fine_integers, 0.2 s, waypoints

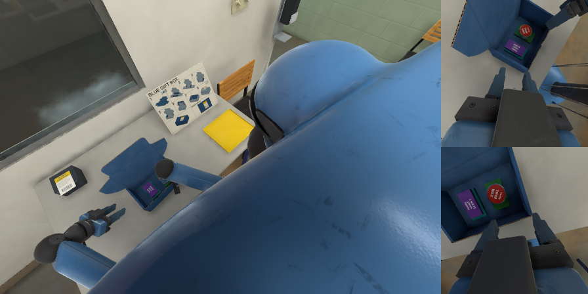R 422 -80 127, 24 -5 -97, -17 -98 0, 75. L 455 177 192, 21 -57 -80, -94 -35 0, 39. Base. Head -49 62. Camera 65 -43 922, 31 -36 -88, -75 -66 0
42150,-8017,12700,30818,-2694,3873,7485,45501,17692,19196,21952,-15300,7324,3879,0,0,0,-8549,10818

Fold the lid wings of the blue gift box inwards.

42570,-8278,12452,30850,-2706,3781,7485,45935,17425,19029,21971,-15299,7246,3879,163,-85,-6,-8520,10827
